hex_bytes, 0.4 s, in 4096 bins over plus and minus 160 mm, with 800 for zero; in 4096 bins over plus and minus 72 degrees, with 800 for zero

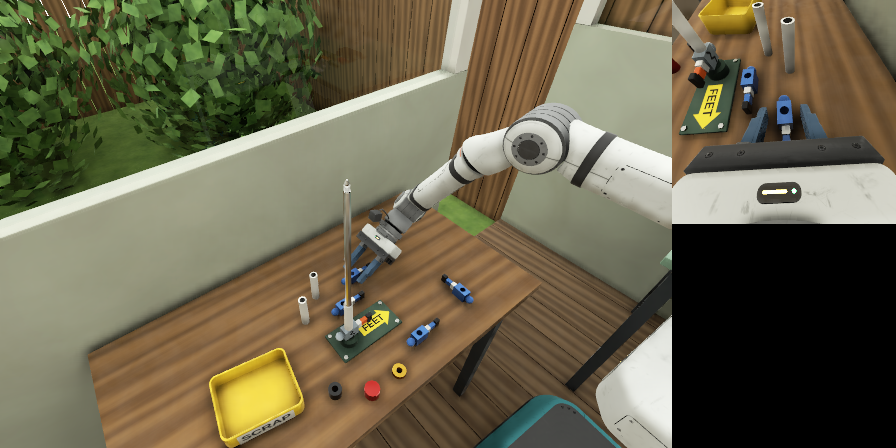R 27 723 595, -66 57 -49, -59 1 81, 46. Camera 751, -2 68 73, 100 3 0

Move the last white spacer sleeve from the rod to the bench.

9E963D68180080080093F
